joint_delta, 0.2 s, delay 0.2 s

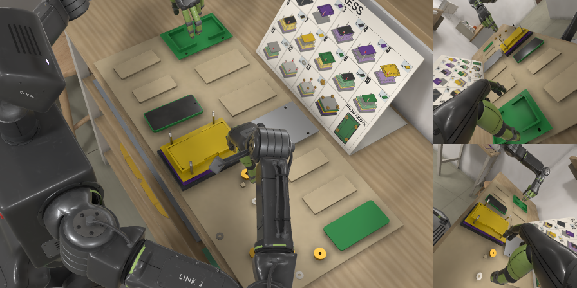R joints 77 55 -68 115 99 -67 -25, 420 -129 130, 8 -1 -100, 16 99 0, 80, tips 15 -1 124, 24 95 126, 6 95 125, -10 40 66, -21 39 60. L joints 73 47 -54 50 105 -97 -89, 550 369 89, 7 -2 -100, 0 100 -2, 89, tips 15 5 125, 24 -99 126, 6 -98 125, -10 -40 66, -21 -39 59. Torso joints 338. Base. Camera 3 -709 1191, 30 50 -81, 85 -52 0

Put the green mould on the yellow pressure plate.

R472575530426580465411501t501500500i500500500m500500500r500500500l500500500 L494495498489491506480501t500500500i500499500m500500500l500500500 B500500500
